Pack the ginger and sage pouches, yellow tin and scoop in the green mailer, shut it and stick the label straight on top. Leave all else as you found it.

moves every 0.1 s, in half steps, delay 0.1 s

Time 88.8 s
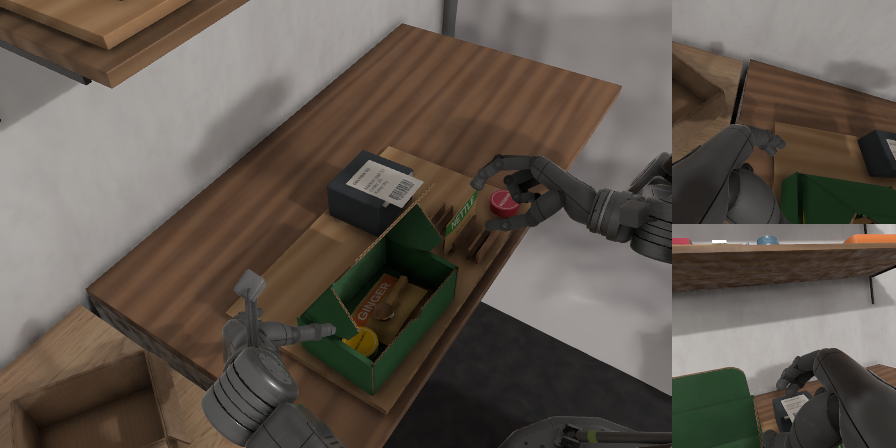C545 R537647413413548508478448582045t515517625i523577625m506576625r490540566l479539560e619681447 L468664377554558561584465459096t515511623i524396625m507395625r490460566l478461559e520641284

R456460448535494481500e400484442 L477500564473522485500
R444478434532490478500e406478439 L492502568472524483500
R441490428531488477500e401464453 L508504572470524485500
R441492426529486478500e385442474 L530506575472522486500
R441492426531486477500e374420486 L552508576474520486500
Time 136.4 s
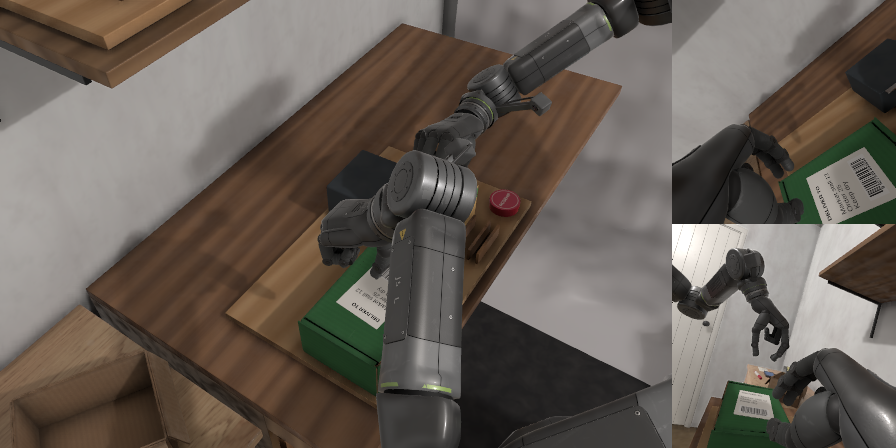C545 R524663435473563427436432465021t515529624i524564625m506564625r490540566l478539559e619619501 L493655393500600500581500441030t515476625i523431626m506431625r490460566l479461560e509633305

hold
hold
hold
hold
hold
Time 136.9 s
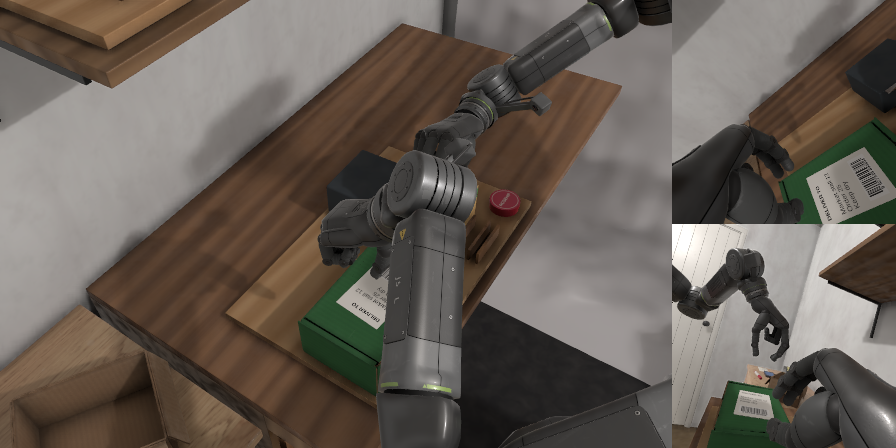C545 R524663435473563427436432465021t515529624i524564625m506564625r490540566l478539559e619619501 L493655393500600500581500441030t515476625i523431626m506431625r490460566l479461560e509633305

done
